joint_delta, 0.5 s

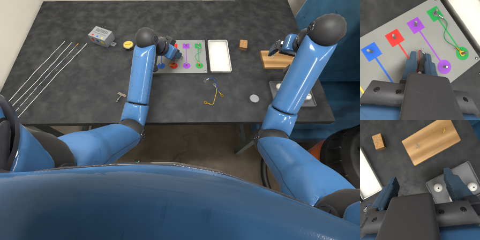R joints 8 30 112 0 -111 0, 629 -291 145, 51 -7 -86, -14 -99 0, 94. L joints -1 22 98 20 -85 -27, 665 128 40, 54 -35 -76, -54 -84 0, 17. Torso joints 520. Camera 88 10 642, 39 7 -92, 17 -98 0

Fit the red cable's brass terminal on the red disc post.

L500498497499505502483
